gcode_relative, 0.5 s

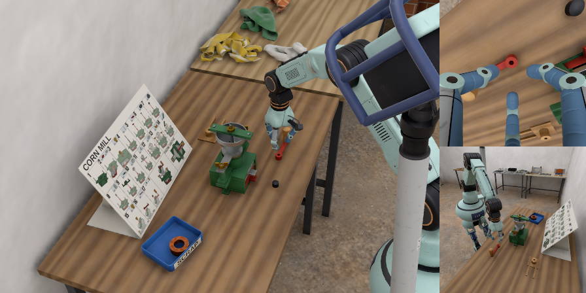R 552 -97 886, 0 -1 -100, 57 82 -1, 42, tips 0 -29 146, 25 15 146, -25 14 147. Base. Camera -318 901 2075, 56 -48 -67, -68 -73 -6

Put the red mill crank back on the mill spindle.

G91 G1 X2.2 Y-2.7 Z-34.5 A0.0 B0.0 C-0.5 S42.2
